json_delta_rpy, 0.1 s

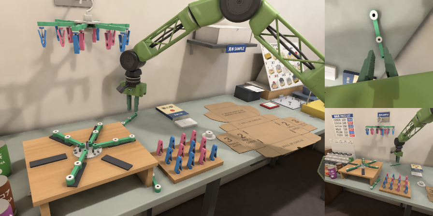R 970 -268 42, 0 -1 -100, 97 -24 0, 23. Base. Camera 752 712 497, 8 -92 -40, -99 -11 7

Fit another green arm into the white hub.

{"arm": {"position": {"x": 0.9, "y": -1.2, "z": -5.5}, "rotation": {"roll": 0.1, "pitch": 0.1, "yaw": -0.4}}}
